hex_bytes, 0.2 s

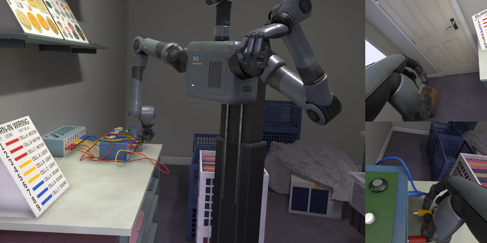R -216 459 2083, -41 91 6, 44 14 89, 0, tips 14 35 108, 25 54 110, 6 45 63, -14 43 57. L 192 10 1060, -17 98 -11, 80 20 56, 10, tips 18 -28 107, 26 -65 109, 6 -44 75, -13 -40 67. Base. Camera 1307, 1 16 99, 100 -4 0

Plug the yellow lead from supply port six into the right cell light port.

82A7E18207E77EF820FEA800800800800800800800800800800800800800800800800800800E48800800800800800800800800800800800800800800800
